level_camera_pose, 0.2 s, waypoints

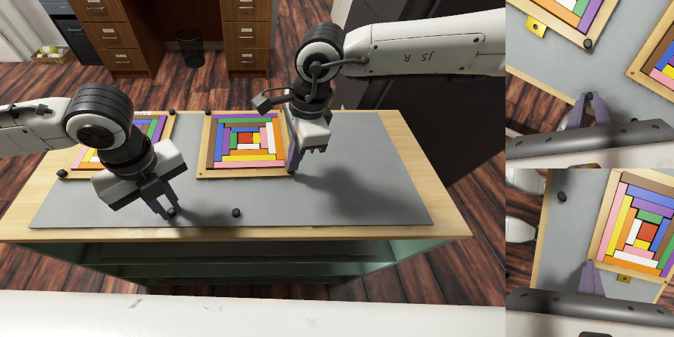R 94 411 301, 0 100 0, -15 0 99, 0. L -179 433 196, 0 100 -1, 78 0 63, 17. Base. Head 2 55. Camera 461, 0 82 58, 100 0 0
R523603325500600500485500599000 L455608299500600499578500563017 B500500500 E500500

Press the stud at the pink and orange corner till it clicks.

L455608299500600500578500563000
